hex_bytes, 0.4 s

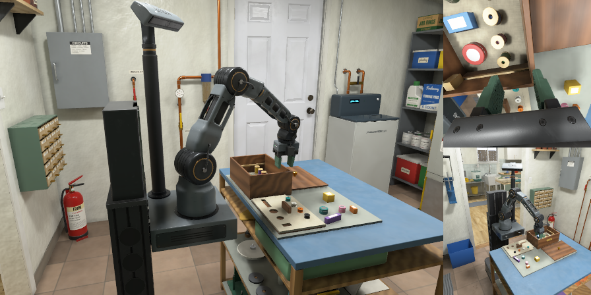R 268 413 1240, -4 99 10, 96 1 27, 48. Base. Camera 561, 0 26 96, 100 1 0

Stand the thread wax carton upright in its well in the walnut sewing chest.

4E4B457D07E18DD8127DA800800800
